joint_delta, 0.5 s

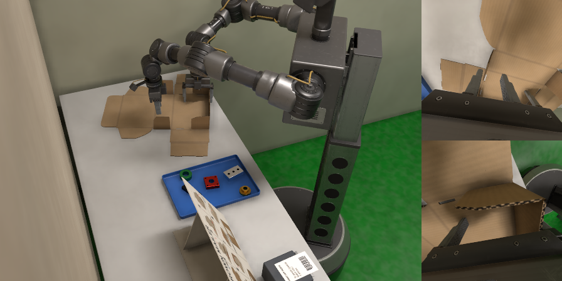R joints 85 23 -107 88 -66 0 52, 535 -161 16, -3 12 -99, -98 -22 0, 110. L joints 100 -11 -138 45 -57 46 -9, 646 61 116, -8 -3 -100, 30 -95 1, 40. Torso joints 711. Base. Camera 86 1541 1370, 16 -72 -68, -97 -23 1

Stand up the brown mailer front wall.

R494488494468496523485501 L493482448462524541453500 B500500500
